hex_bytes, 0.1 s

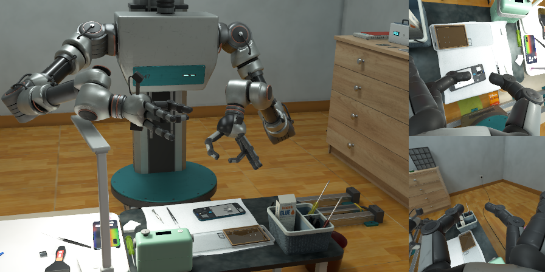R -46 340 1182, 99 7 -12, -12 6 -99, 37, tips 0 -33 145, 23 102 129, 0 22 147, -23 102 129. L 74 557 1419, -19 82 -55, -97 -24 -2, 28, tips 0 29 128, 23 -102 129, 0 -17 131, -23 -102 129. Camera 748, 1 32 95, 100 -2 0

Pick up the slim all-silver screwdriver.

800800800800800800CA78007B77F48007FF8118007AD7E68007FF8117B38CD8C687A76F7A2D378007F2807800800800800800800800800800
